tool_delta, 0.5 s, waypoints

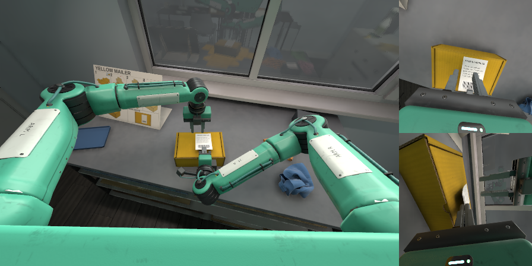R 20 567 373, 0 30 95, -1 -95 30, 0. L -9 527 457, 1 100 -1, 100 -1 1, 34. Base. Head 1 50. Camera 677, 0 77 64, 100 0 0

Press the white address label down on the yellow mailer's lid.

R499493500500500500501 L509524554500500501500 B500500500
